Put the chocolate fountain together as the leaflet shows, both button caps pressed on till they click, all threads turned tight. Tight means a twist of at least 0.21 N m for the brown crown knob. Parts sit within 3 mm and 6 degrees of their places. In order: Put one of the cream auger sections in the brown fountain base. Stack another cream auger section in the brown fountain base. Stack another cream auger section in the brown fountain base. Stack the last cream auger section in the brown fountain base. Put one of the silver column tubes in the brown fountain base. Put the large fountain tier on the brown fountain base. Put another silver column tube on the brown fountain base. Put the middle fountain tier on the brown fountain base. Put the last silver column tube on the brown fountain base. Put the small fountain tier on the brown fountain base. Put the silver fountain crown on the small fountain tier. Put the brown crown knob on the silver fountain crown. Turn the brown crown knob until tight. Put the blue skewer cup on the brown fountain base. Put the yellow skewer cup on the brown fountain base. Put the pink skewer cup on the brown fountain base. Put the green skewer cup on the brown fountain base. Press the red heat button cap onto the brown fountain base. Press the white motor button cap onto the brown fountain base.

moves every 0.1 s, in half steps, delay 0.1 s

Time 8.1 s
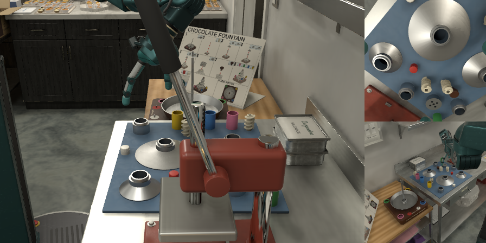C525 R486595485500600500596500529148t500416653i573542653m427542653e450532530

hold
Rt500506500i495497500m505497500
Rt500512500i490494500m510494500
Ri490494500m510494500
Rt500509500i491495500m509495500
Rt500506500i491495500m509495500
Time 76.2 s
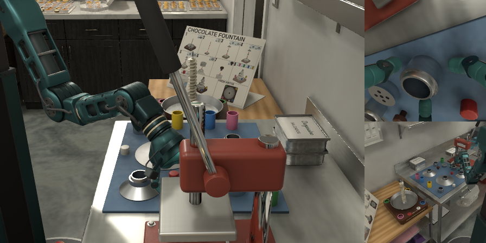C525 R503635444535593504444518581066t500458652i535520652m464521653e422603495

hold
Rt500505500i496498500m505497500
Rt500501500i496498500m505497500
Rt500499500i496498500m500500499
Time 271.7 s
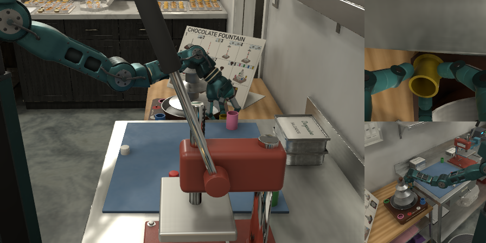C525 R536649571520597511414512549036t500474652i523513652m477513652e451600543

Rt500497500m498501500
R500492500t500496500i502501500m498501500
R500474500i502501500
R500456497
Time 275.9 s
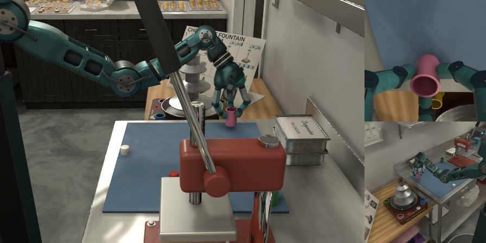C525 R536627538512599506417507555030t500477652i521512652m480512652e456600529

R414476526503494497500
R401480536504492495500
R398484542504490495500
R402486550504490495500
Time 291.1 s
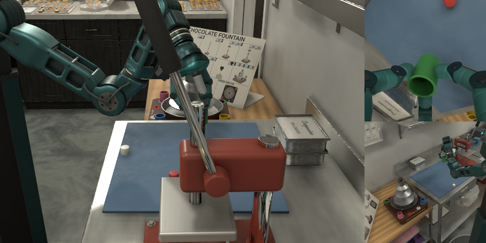C525 R509598474526597495468513594031t500475652i519511652m479512653e453600498

R498500499m511490495 B493501424
Rm511490495 B492501420
R498500499m511490495 B491501417
Rm511490494 B491501415
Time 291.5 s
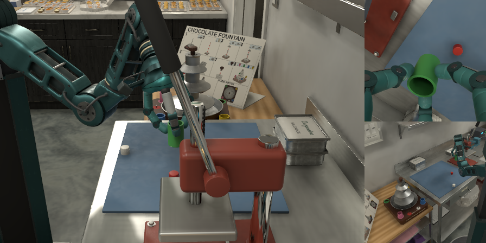C525 R490598443524597489492513599031t500475652i519511652m479512653e440600478

R497498500500502500500m511490494 B491501413
Rm511490494 B492501412
Rm510490495 B492501412
Rm510490495 B491501412
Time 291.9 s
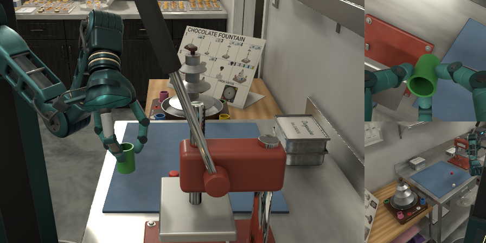C525 R464598417520597483518513598031t500475652i519511652m479512653e425600463

Rm510490495 B491501413
Ri491494496m510490495 B491501416
Rm510490495 B492501418
R503500500i491495496m510490494 B492501421
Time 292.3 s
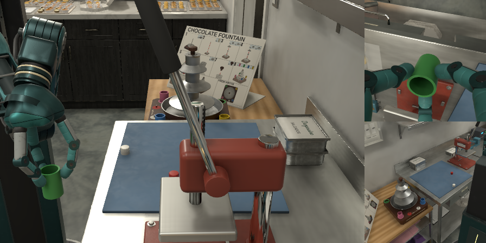C525 R433598399515597479541513590031t500475652i519511652m479512653e407600454

Rm510490494 B493501425
Rm510490495 B493501430
Rm510490495 B493501435
Rm510490495 B494501440
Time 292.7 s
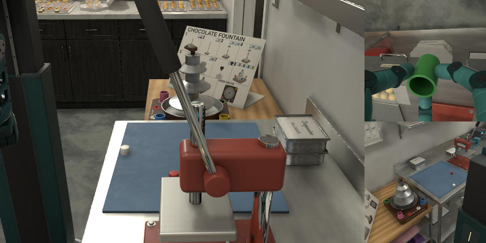C525 R404598389510597476560513579031t500475652i519511652m479512652e390600449

Rm510490495 B495501446
Rm510490495 B495500452
Ri492495496m510490495 B496500458
R502500501i492495496m510490495 B497500465
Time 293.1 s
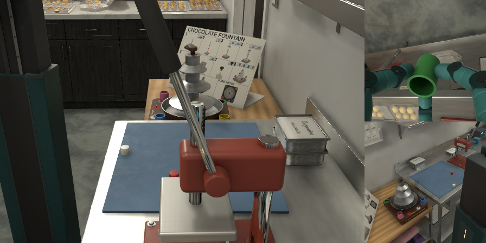C525 R384598387507597475570513570031t500475652i519511652m479512653e381600448

Ri492495496m510490495 B498500472
R503500500i492495496m510490495 B498500480
R503500500500498500500i492495496m510490495 B499500488
R503500500i492495496m510490495 B499500496
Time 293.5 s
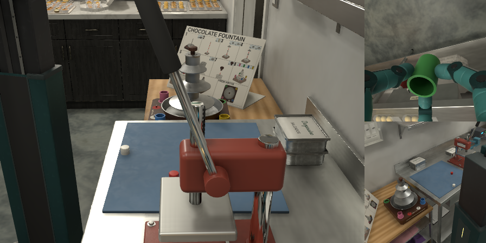C525 R371598387505597474576513564031t500475652i520511652m479512653e373600448

Rm510490495 B496500505
Rm510490495 B489500516
Rm510490495 B481500527
R505496507m510490495 B474499538
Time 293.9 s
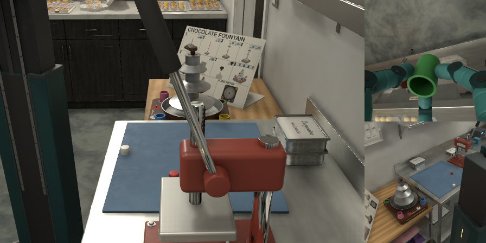C525 R375598389506597475574513566031t500475652i520511652m479512653e377600452

Ri492495497m510490495 B468499548
Ri492495497m510490495 B461498556
R502498501m510490495 B455498563
Rm510489495 B451497571
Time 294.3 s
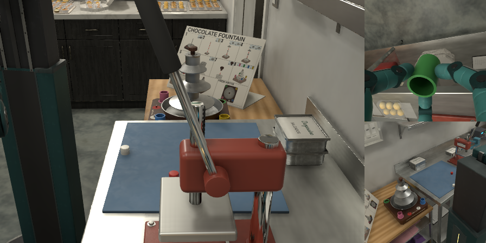C525 R399598407509597476564513575031t500475652i520511652m479512652e393600470

Rm510489495 B447496576
Rm510489495 B444496580
Rm510489495 B441495582
R499500502m510489495 B440495585
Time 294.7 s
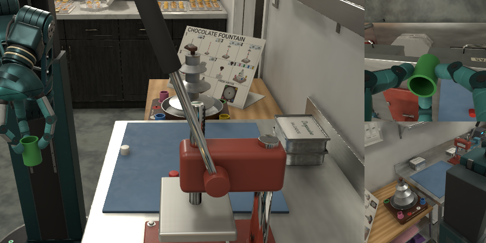C525 R430598440514597478546513588031t500475652i520511652m479512653e411600502

Rm510489495 B440495585
Rm510489495 B441495582
Rm510489495 B442495580
Rm510489495 B444495576
